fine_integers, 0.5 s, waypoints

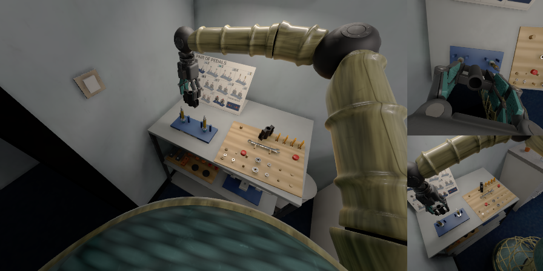R 730 242 250, -1 -2 -100, -43 -90 2, 71. Camera 125 20 684, 62 16 -76, 25 -97 0
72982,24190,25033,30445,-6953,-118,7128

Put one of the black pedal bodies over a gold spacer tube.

73860,29451,25385,31009,-4210,8,6024
